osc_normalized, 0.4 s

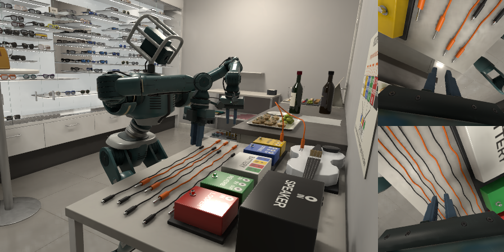R 501 -218 922, 1 -8 -100, 99 -15 2, 16. L 406 178 930, -8 20 -98, -90 -43 -2, 21. Base. Camera 1044 -934 1179, -61 76 -22, 77 64 4

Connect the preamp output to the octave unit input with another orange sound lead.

[-0.082, -0.549, -0.031, -0.276, 0.029, 0.195, 0.71, -0.132, -0.136, -0.086, 0.203, 0.102, -0.191, 0.62, 0.000, 0.000, 0.000]
